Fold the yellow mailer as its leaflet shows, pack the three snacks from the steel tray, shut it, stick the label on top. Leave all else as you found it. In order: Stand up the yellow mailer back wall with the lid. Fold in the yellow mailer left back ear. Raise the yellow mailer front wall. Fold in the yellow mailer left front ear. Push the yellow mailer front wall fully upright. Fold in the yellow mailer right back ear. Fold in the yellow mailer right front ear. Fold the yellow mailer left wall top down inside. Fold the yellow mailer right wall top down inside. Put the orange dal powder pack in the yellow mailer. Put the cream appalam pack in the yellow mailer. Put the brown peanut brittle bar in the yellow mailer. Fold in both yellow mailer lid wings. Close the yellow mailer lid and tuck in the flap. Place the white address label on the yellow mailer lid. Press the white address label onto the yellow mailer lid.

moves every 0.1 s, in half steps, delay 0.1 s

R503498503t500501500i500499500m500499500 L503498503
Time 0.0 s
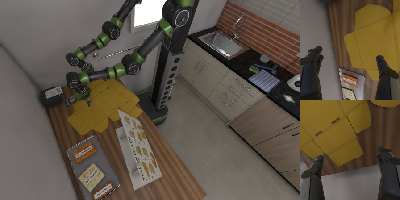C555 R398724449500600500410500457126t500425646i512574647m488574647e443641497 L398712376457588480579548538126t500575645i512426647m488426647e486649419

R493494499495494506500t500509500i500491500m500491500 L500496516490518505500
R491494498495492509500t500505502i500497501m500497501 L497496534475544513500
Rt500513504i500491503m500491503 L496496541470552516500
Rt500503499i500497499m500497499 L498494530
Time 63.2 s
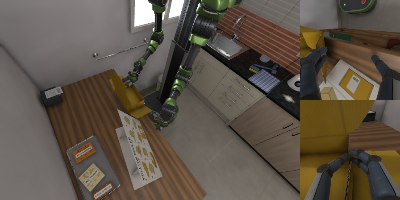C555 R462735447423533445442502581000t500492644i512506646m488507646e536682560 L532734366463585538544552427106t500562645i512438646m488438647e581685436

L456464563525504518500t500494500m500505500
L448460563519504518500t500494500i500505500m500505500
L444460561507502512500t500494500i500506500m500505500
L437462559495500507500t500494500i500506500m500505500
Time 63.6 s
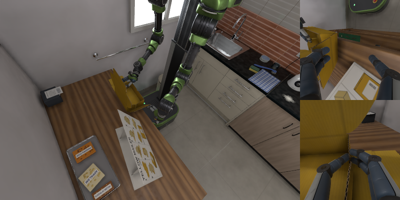C555 R462735447423532444442502581000t500492644i512506646m488507646e536682560 L524729377457577547539562432094t500555645i512444646m488444647e582685438

R500498503 L431464555487500503500t500494500i500506500m500505500
L426466549482500499500t500494500i500506500m500505500
L423470544478500498500t500494500i500506500m500505500
L423476544476500496500t500494500i500506500m500505500
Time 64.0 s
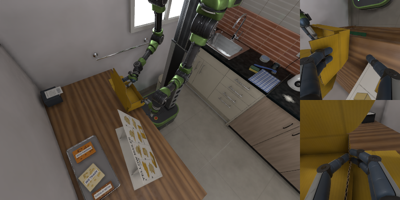C555 R462735447423531445442502582000t500492644i512506646m488506646e536682560 L513723386456579542537559429080t500548645i512451646m488450646e582685442

L425484547478500495500t500494500i500505500m500505500
L430496554482500494500t500495500i500505500m500505500
L435510560488498494500t500495500i500505500m500505500
L445532559495498494500t500495500i500505500m500505500
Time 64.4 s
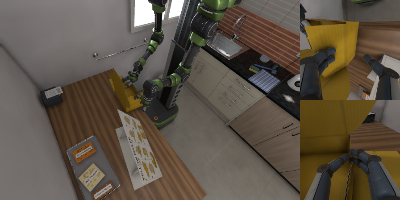C555 R462735447423532445442502582000t500492644i512506646m488506646e536682560 L500720393459585531539548422066t500541645i512459646m488457646e580685443

L457548552502500493500t500495500i500504501m500505500
L477548539502500490500t500495500i500504501m500505500
L494540525500498487500t500495500i500504501m500505500
L503536513493498488500t500495500i500504500m500505500
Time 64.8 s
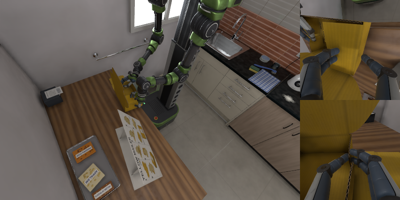C555 R462735447423532445442502582000t500492644i512507646m488506646e536682560 L492726402463588531542545421054t500536645i512467646m488462646e578685443

L505540506487498487500t500500501i500504500m500505500
L504542502484498490500t500501500i500500501m500505500
L503538500484498490500t500501500i500499500m500505500
L503532497485498491500m500505500
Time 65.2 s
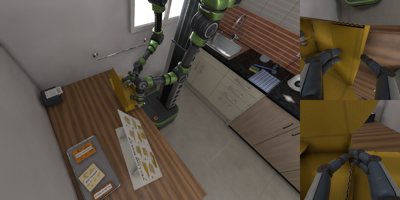C555 R462735447423532445442502582000t500492644i512507646m488506646e536682560 L492733404469592525546537419049t500535646i512469646m488467647e577685444

L503528497488498492500i500501500m500500501
L505524496489498493500t500494499i500505499m500503499
L505520493489498493500
L505514493491498495500t500494499i500505499m500504499
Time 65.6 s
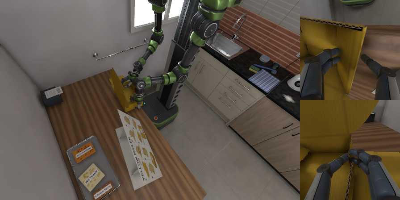C555 R462735447423532445442502582000t500492644i512507646m488506646e536682560 L492738403473595518548529418048t500534645i512468646m488469647e577685444

L505510493491498495500t500496500i500504500m500504500
L506504495492498496500t500496500i500505500m500504500
Ri500480489m500484493 L506502495t500496500i500505500m500505500
L508500494496500498500t500495499i500506500m500506500
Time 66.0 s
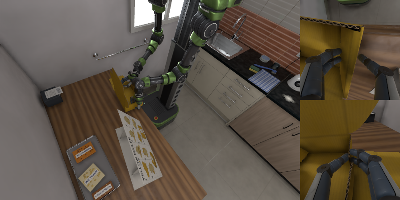C555 R462735447423532445442502582000t500492644i512507646m488506646e536682560 L493740402476596512550523417038t500528645i512473646m488473646e576685444

L507500492496500498500t500494498i500507499m500507499
L505498493t500494499i500508499m500508499
L505498493497498497500t500494499i500508499m500508499
L503496495t500493499i500508499m500508499
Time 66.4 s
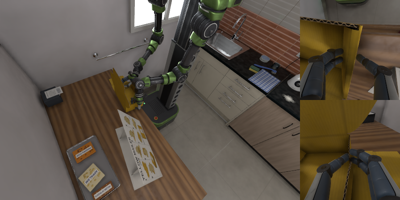C555 R462735447423532445442502582000t500492644i512506646m488506646e536682560 L494740401477597510550521416028t500522644i512477646m488477646e577685444

L505496493t500492498i500508498m500508498
L503494495504500505500t500491498i500508498m500509498
L503494495512500508500t500491497i500509497m500510497
L505494496517500512500t500490497i500510497m500511497
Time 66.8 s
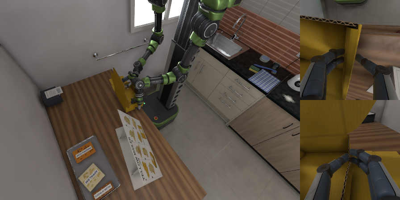C555 R462735447423532445442502582000t500492644i512506646m488506646e536682560 L494740400478597510551520417022t500519644i512480646m488480646e576685444

L505492496520500512500t500489496i500511497m500511496
L505492496518500513500m500512496
L503492497520500515500t500488496i500512496m500514495
L503494497521500514500i500513495
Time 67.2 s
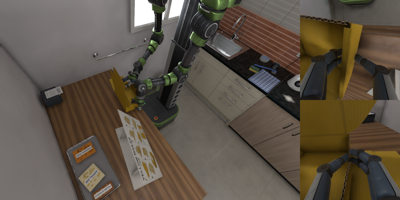C555 R462735447423531445442502582000t500492644i512506646m488506646e536682560 L495739399471594520549532419020t500518643i512481646m488480646e578685443

L503494497521500514500t500488496i500514495m500516495
hold
Lt500486495i500515494m500517493
L501496502
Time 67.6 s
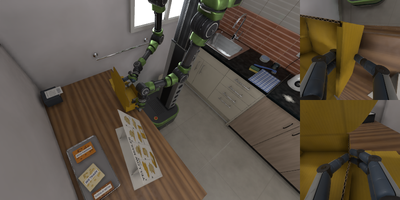C555 R462735447423531445442502582000t500492644i512506646m488506646e536682560 L495738399465589530546544423019t500517643i512482647m488480647e578685443

Lt500485495i500516493m500519492
hold
L501498502t500484494i500516493
hold
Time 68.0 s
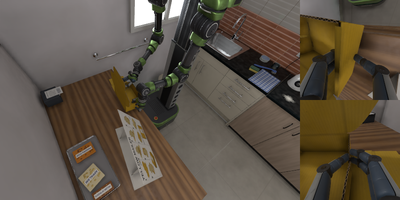C555 R462735447423531444442502581000t500492644i512506646m488506646e536682560 L495738399464588530546545424016t500516643i512484646m488483646e578685443

Lt500483493m500518492
hold
hold
hold
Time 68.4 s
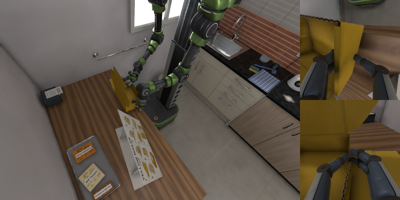C555 R462735447423531444442502581000t500492644i512506646m488506646e536682560 L495738399464588530546545424014t500516642i512485645m488484646e578685443

hold
L501498502505500503500
L503496500507500505500
L503496500509500505500
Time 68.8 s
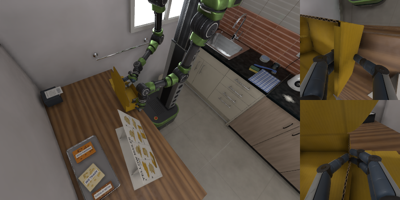C555 R462735447423531444442502581000t500492644i512506646m488506646e536682560 L495738399464588531546545424014t500516642i512485645m488484646e578685443

L503496500509500505500
hold
L501498502505500503500
hold
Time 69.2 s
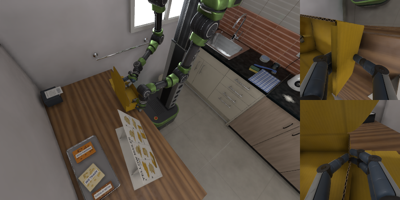C555 R462735447423531444442502581000t500492644i512507646m488506646e536682560 L495738399462586535545550426013t500515642i512486645m488484646e579685442

hold
hold
L501496502503500503500t500485495i500514494m500517492
L501496502507500505500
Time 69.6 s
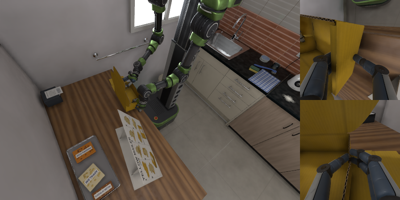C555 R462735447423531444442502581000t500492644i512507646m488506646e536682560 L495738399461585535545551426013t500515642i512486645m488484646e579685442

L500496500509500505500
L501496502511500507500
hold
L501496502
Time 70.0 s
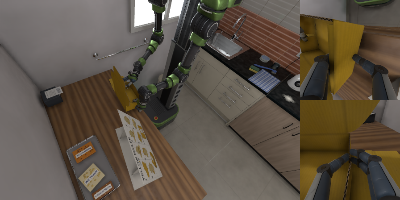C555 R462735447423531444442502581000t500492644i512507646m488506646e536682560 L495737398459583539543555428010t500514642i512488645m488486645e578685442

hold
hold
Rm500484492
L501498502
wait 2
L501496502505498503500
L501496502509498505500
L503496500511500507500
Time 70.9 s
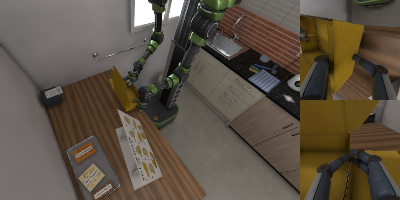C555 R462735447423531444442502581000t500492644i512507646m488506646e536682560 L495737398459582539543556429009t500514642i512489644m488486645e579685442

L502496499512500508500
Lt500486494i500509495
hold
hold
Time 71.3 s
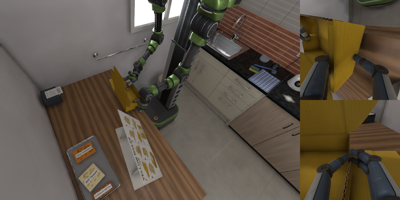C555 R462734447423531444442502581000t500492644i512506646m488506646e536682560 L495737398457580542542559431009t500515643i512490644m488487644e579685442

hold
hold
L501502504496500498500
L498506507485500491500
L498512510476500483500
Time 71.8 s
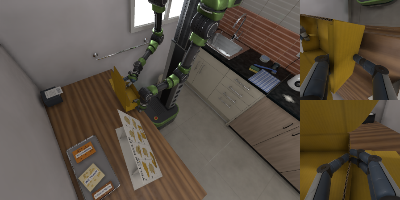C555 R462734447423531444442502582000t500492644i512507646m488506646e536682560 L495738398458582540543556429008t500515642i512490643m488488644e579685442

L498516510472500481500t500483494i500510496m500515494
L499518508469500481500
Rt500521489m500483491 L498518507468500479500
L498518507468500479500t500483492i500510496m500514494
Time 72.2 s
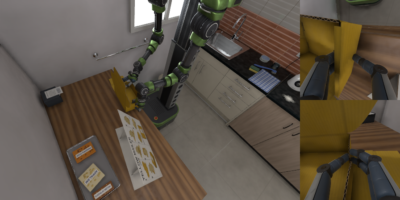C555 R462735447423531444442502581000t500492644i512506646m488506646e536682560 L495740399468591525548538421006t500513643i512491643m488490644e578685443

L499518508468500479500t500483492i500511496m500514494
L501518507477500485500
hold
hold
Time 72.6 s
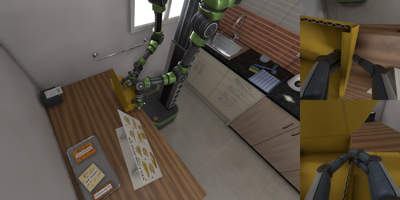C555 R462735447423533445442502582000t500492645i512506646m488506646e536682560 L494742399477597509551520416004t500512642i512492643m488490643e577685444

hold
Rt500516492i500485493m500488494
R500496500t500506498i500495498m500496499
Rt500499500i500501500m500501500
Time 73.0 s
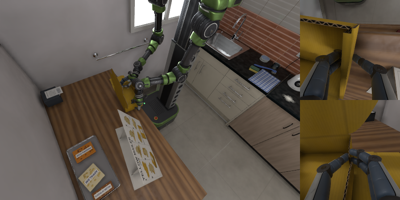C555 R462735447423533445442503582000t500492645i512507646m488506646e536682560 L494742399478597508551519416004t500512642i512492643m488490643e576685444

R500494500t500498500i500502500m500502500
Rt500497500i500503500m500503500
Rt500496499i500504499m500504499
Rt500487500i500512500m500513500
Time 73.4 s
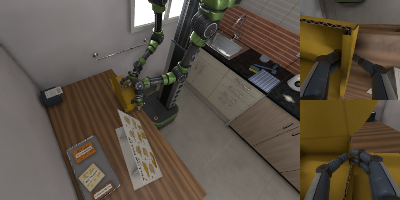C555 R462735447423533445442502581003t500489645i512509646m488509646e536682560 L494742399478597508551519416004t500512642i512492643m488490643e576685444

Rt500477499i500520500m500521500
Rt500468498i500524501m500524501
Rt500461497i500528501m500528501
Rt500456493i500530500m500530500
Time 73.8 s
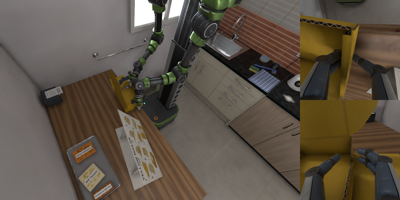C555 R462734447423532444442502581049t500463644i512529647m488529646e536682560 L494742399478597508551519416004t500512642i512492643m488490643e576685444

Rt500464493
Rt500476494
Rt500490498
Rt500500501
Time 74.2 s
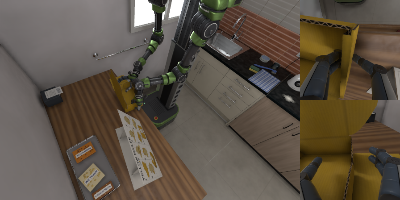C555 R462734447423532444442502581114t500423638i512554647m488555647e536682560 L494742399478597508551519416004t500512642i512492643m488490643e576685444

Rt500506503
R501498502t500511504
R501496502t500513505
R503488503t500513504
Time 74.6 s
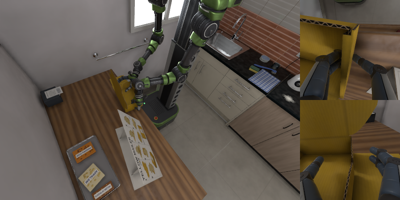C555 R462734447423532444442502581109t500429641i512555646m488555646e536682560 L494742399478597508551519416004t500512642i512492643m488490643e576685444

R506448508t500512504
R511406514502500499500t500510503
R510398522507500489500t500505501
R505418532514500476500
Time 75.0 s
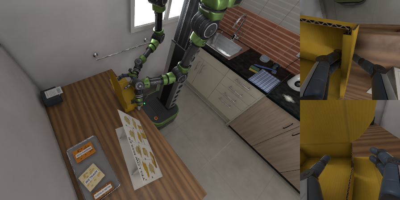C555 R463725448424532444442502581096t500443646i512555646m488555646e538681563 L494742399478597509551519416004t500512642i512492643m488490643e576685444

R500446536521500468500 Lt500483492i500509497m500513495
R496460539526500462500 L505508503
R492470547534502447500 L505502503
R483480555541498449500 L507498502
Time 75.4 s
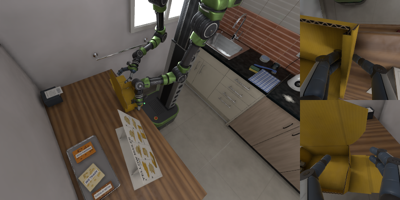C555 R464715454432552449441503581095t500443646i512555646m488555646e543680566 L494742399478597509551519416004t500512642i512491643m488490643e576685444

R469490553546486486500 L510498497500498500500
R457500545543470532500 L518498488t500483492i500511496
R454506532539454561500 L530498476500496500500
R460508524538446570500 L543498468500494500500
